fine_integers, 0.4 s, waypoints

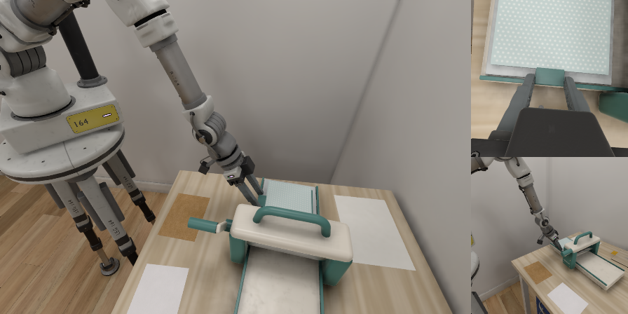R 493 373 57, 39 32 -87, 64 -77 0, 40. Camera 782 88 550, -61 45 -65, 60 80 -1
49343,37277,5725,-27015,-9816,-7272,3960

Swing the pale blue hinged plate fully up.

50077,37864,10048,-27091,-9840,-7096,3361
